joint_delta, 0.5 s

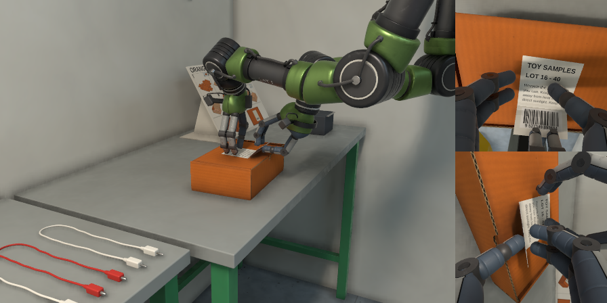R joints -40 -4 105 -9 -92 44, 485 -8 108, 79 -7 -61, 61 -5 79, 5, tips 0 -16 142, 12 7 144, -12 6 145. L joints -16 17 83 38 -88 106, 553 11 101, 2 0 -100, -4 -100 0, 38, tips 0 29 146, 12 -26 147, -12 -27 147. Torso joints 710. Base. Camera 153 983 387, 38 -88 -28, -92 -40 -1

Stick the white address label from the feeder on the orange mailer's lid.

R518518478503506483502t500499501i500500500m500500500 L499506472497515489498t500499499i500501500m500500500 B500500500
